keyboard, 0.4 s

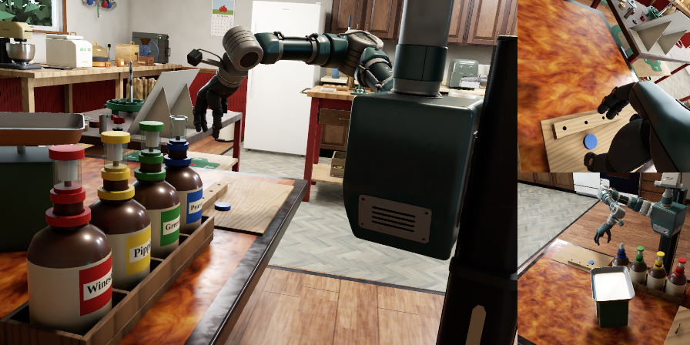R -105 199 1122, -2 100 2, -54 -2 84, 55, tips 15 12 125, 24 81 125, 7 81 125, -10 40 66, -22 39 60. Base. Camera 1202, 2 25 97, 100 -7 0

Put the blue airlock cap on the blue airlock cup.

> d19 f66 w53 k1 e15
